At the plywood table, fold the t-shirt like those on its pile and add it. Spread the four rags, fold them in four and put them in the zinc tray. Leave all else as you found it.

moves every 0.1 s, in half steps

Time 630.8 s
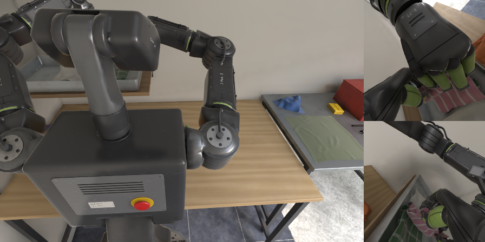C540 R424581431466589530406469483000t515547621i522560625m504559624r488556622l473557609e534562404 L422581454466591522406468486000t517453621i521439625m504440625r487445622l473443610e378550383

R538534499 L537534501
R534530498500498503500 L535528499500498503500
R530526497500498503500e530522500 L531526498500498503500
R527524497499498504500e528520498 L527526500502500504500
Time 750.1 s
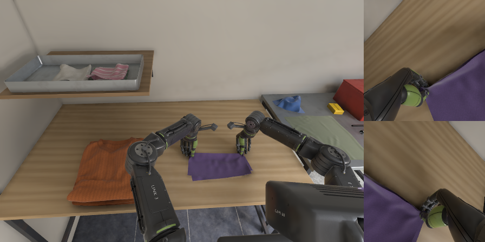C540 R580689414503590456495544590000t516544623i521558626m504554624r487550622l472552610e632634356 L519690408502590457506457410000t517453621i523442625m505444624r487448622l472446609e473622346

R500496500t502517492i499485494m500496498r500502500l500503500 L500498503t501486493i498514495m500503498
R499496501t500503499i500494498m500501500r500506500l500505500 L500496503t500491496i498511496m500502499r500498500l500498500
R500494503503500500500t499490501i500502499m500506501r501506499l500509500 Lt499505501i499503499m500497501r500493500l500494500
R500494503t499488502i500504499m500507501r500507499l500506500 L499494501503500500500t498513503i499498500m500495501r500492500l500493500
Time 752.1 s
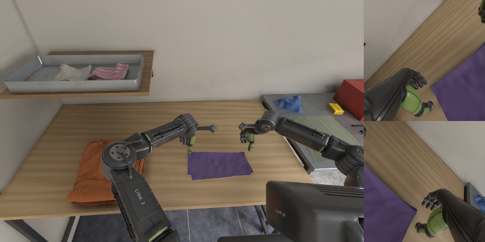C540 R584673413504599487481514597047t514516625i521578625m504578625r488578622l472580610e649628349 L515674406498599486493486401045t515483624i521423625m504423626r487422621l472421610e458612336

R502486453516474506500t501497500i500503500m500503500r500504500l500503500 L492496461525500499500
R500492449514472505500 L494502462524498500500
R500494446512472505500t500497500i500503500m500503500r500503500l500503500 L495506463523496499500
R498496448510472506500 L496508462521496497500
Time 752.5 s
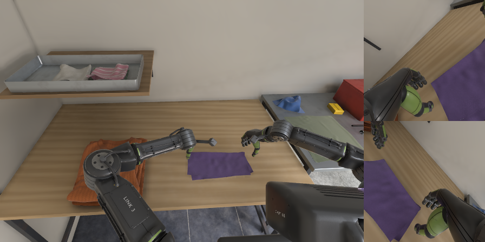C540 R584671403502600499461502592054t515513625i521581625m504581625r488582622l472584610e660629343 L513674399499600505495505400045t515483624i521423625m504423626r487422621l472421610e449613328

R497498449509472505500t500498500i500502500m500502500r500502500l500502500 L498510463518496498500
R498498458507476504500 L497510470514496499500
R498496469504484504500t500499500m500501500 L497508479511496499500
R499498483501492501500 L499504489
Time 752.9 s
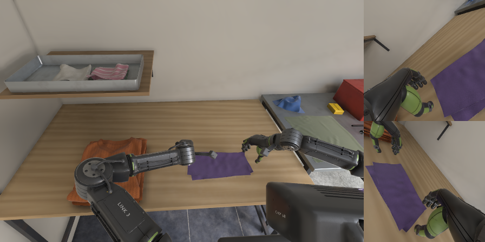C540 R583671394498600505446495584057t515511625i521583625m504583625r488584622l472586610e666631338 L512677394500599517498517402045t515483624i521423625m504423626r487422621l472421610e445617325

hold
hold
hold
L504506496501502501500
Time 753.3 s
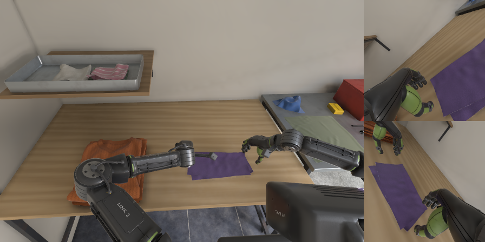C540 R583671394498600504445495584058t515511625i521583625m504583625r487584622l472586610e667631338 L512677394500598518498518402045t515483624i521423625m504423626r487422621l472421610e445617325

L508516494504506501500e500506503
L511530491506508500500e503512505
L514536491504508498500
L509536492503504500500
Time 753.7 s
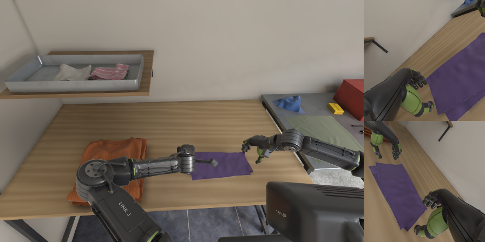C540 R583671394498600504445495584058t515511625i521583625m504583625r487584622l472586610e667631338 L515683392501598520493521402045t515483624i521423625m504423626r487422621l472421610e445619326

L504530496
L503524497
L501520499
L500516497
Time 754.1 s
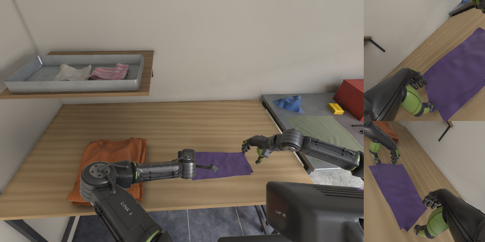C540 R583671394498600504445495584058t515511625i521583625m504583625r487584622l472586610e667631338 L515689392501598521493521403045t515483624i521423625m504423626r487422621l472421610e446623327

L500512497
hold
Lt501501500
hold
Lt501502500
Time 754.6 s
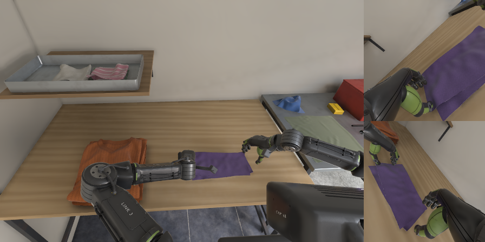C540 R583671394498600504445495584058t515511625i521583625m504583625r487584622l472586610e667631338 L515690392501598521493521403045t515483624i521423625m504423626r487422621l472421610e446624327

hold
R500498497 L501502496t501502501
L501502493
L501502487
L502504483
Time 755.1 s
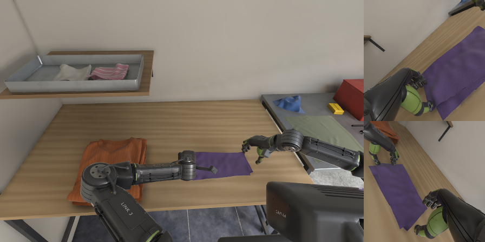C540 R583671393498600504445495584058t515511625i521583625m504583625r488584622l472586610e667631338 L515690391501598521493521403044t515481624i521423625m504423626r487422621l472421610e446624327

L502504483t501504501
L503502481t501505500
L503504481t501507500
L502504483
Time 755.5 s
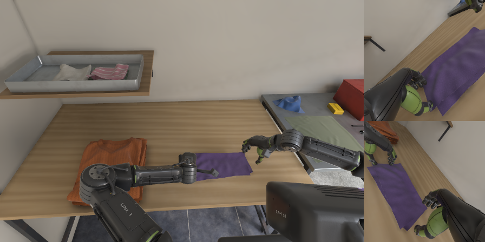C540 R583671393498600504445495584058t515511625i521583625m504583625r487584622l472586610e667631338 L516690388501598522493522403044t515482624i521423625m504423626r487422621l472421610e445625326

L502504483
L502504483t501506501
L503504484t501506501e501496501
L501504487t501507501
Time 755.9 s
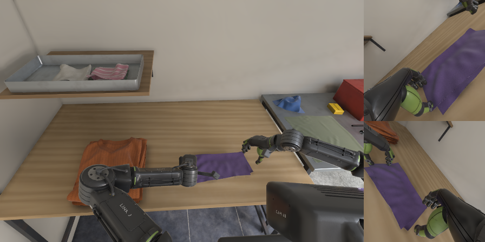C540 R583671393498600504445495584058t515511625i521583625m504583625r487584622l472586610e667631338 L517690385501598522493522403045t515482624i521423625m504423626r487422621l472421610e445624326

hold
L500504494
hold
hold
R498498496501494501500t500499500i500501500m500501500r500501500l500501500 L498496496t501507500l500499500
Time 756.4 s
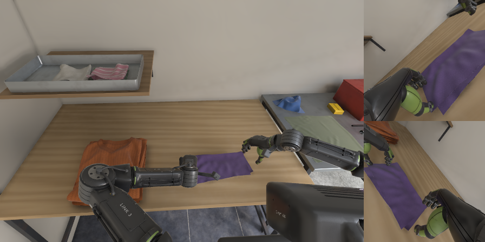C540 R583671393498600505445495583058t515510625i521583625m504583625r487584622l472586610e667631338 L517690385501598521493521403046t515484625i521423625m504423626r487422621l472421610e445624326

R497498495501488501500t500498500i500502500m500502500r500502500l500502500 L498488496t501508500i500498500m500498500r500498500l500498500
R494498489501480501500 L500474497
R489498485501472501500t500498500i500502500 L501462499500502500500t499500500i500497500m500497500r500497500l500497500
R488498484500470503500m500501500r500501500 L504460501500508500500t499497500
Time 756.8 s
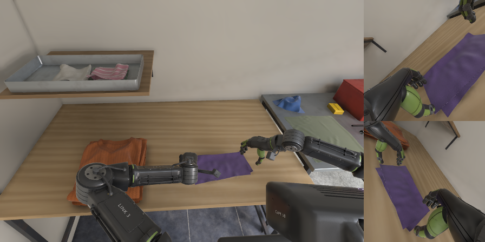C540 R581671391496600505432494573062t515508625i521585625m504585625r487586622l472588610e668632337 L517684385501598521492521403055t516490625i521420625m504420626r487420621l472418610e444622325

R486498485500472503500 L506462505499516501500t499498500i500497500m500497500r500497500l500497500
R486498485501476501500e499496501 L506470508497524500500
R487498488501480501500l500501500 L509476511497530500500t500501500i500497500m500498500r500498500l501498500
R488498489501484501500 L512480511496532502500
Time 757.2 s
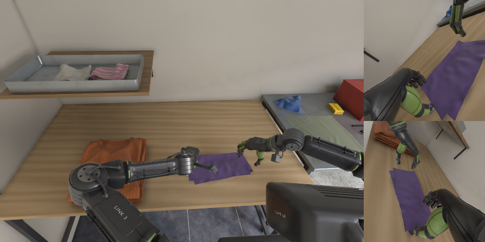C540 R578671389494600505420492560063t515508625i521585625m504586625r487586622l472589609e668632337 L519679387504598518473519406057t515489625i521417625m504418626r487417621l473414610e442618322

R490500491499486501500l500501499 L512480511496532502500t500502500i500498500m500498500r500498500l500498500e500478494
R491500492499488501500l500502499 L512482511497532500500e504472496
R490498491500488500500 L513482512497532500500t500502500i500498500m500497500r500498500l500498500e507476501
R490498491500486500500l499504499 L513484512496532502500r500498500
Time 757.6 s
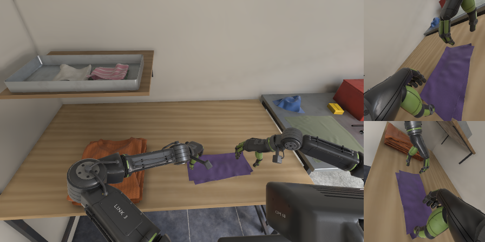C540 R576671387494600504415492552063t515508625i521585625m504586625r487586622l473587610e667633337 L522675389507599514451515414061t515491625i521415625m504415626r487415621l472412609e443613321

R488498492501486501500 L514486515497532503500t500502500i500498500
R487500491501486501500 L514490515497532503500
R487500491500486500500l500500499 L516490515497532503500l500499500
R485500490500484500500l500499500 L518492516499532501500
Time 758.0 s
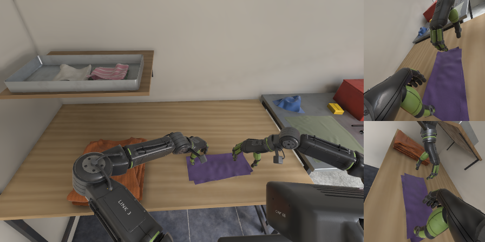C540 R573672386493600504410492543063t515508625i521585625m504586625r487586622l472589609e665633339 L525673392507599510432512428064t515492625i521414625m504414626r487414621l473412609e446610324

R482500490500482500500l500499500 L522496517499532501500
R480500490500480500500 L525498520497532503500l500498499
R478502491499478499500 L528498522496532504500
R475504492499478499500 L531500522497532503500l499498499
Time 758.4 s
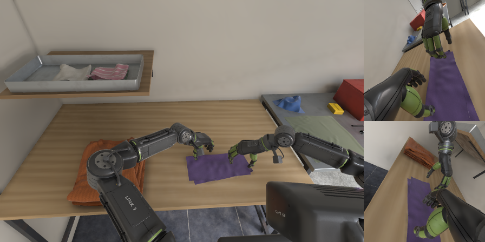C540 R569672384493600502404493528063t515508625i521585625m504586625r487586622l472589609e662635341 L531673397507600505416509446064t515492625i521414625m504414626r487414621l473413610e451614331

R473504492500478497500 L534500522499532504500l499496499
R468504491500476497500 L540502525499532504500l499496499
R468504491500476497500 L541502526499530504500e558516543
R474504493500480497500 L534504522499524504500l500501500e552514535
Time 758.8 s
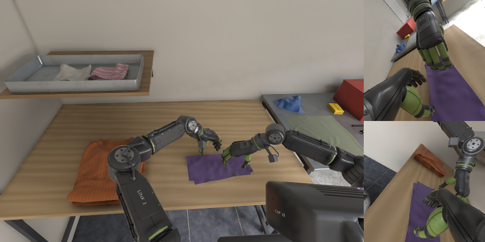C540 R562674383495600501401495511063t515508625i521585625m504586625r487586622l472589609e655636346 L539674403505600502406506467064t515492625i521414625m504414626r487414621l472409609e461620339

R481502494499486499500 L526500515500516503500l500501500e537510522
R488500495500494500500 L514500505l500501500
hold
hold
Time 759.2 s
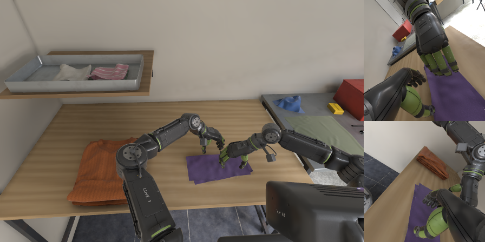C540 R560674382495600500400495507063t515508625i521585625m504586625r487586622l472589609e652637348 L542674404504600502404505471064t515492625i521414625m504414626r487414621l472411609e466621342

L499498499
R500500500500498500500 L500500500
R493508502501494499500 L507508501499504501500
R483518504503488497500 L519520503497510503500
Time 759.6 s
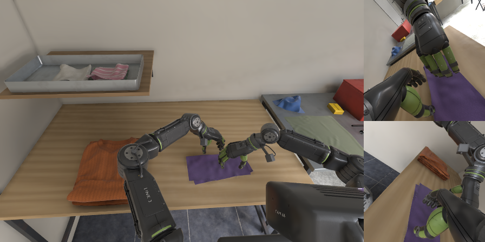C540 R559676383496600501400496503063t515508625i521585625m504586625r487586622l472589609e651637348 L543676405504600501404504473064t515492625i521414625m504414626r487414621l472411609e467621343

R472534507504478496500 L529534504495514503500
R465544509504474496500 L534544506495518503500
R471546506504478496500e460516515 L527548505496514504500
R482542502503486497500 L517544502497508503500
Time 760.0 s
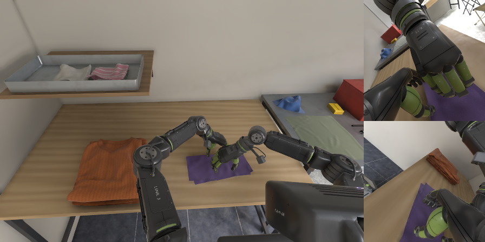C540 R553685385499600503401499487063t515508625i521585625m504586625r487586622l472589609e643641352 L549686406501600497401501484064t515492625i521414625m504414626r487414621l472411609e477628348

R492534500 L507536498499504501500
R499528499 L501528499
R501520499 L499522499
R500514497 L499516499
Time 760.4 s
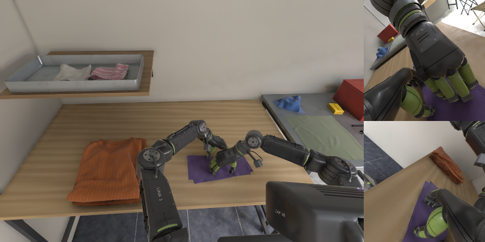C540 R553691385499600503401500486063t515508625i521585625m504586625r487586622l472589609e641644352 L550691406501600497401501485063t515493625i521414625m504415625r487414621l472411609e479632348

R499506499 L499508499501500501500m500499500
Ri500501500m500501500 L497508497
R501506499 Lt500500499
hold
Rt501500500i500499500r500497500l500497500 Lr500503500l500503500
